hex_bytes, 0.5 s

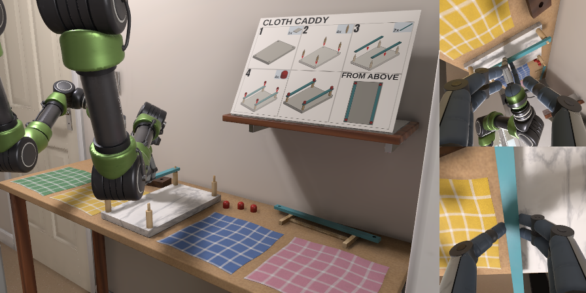R -252 413 1196, 5 99 11, 80 3 -60, 14, tips 0 -16 145, 12 15 146, -12 15 146. L -359 285 1296, 59 74 -32, 78 -42 47, 29, tips 0 24 145, 12 -23 147, -12 -23 147. Base. Camera 501, 0 24 97, 100 -1 0

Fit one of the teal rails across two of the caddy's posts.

7F87FF84E800800800FEE8007C981D80082880D80082880C800800800800800800C2F800800800800800800800800800800800800
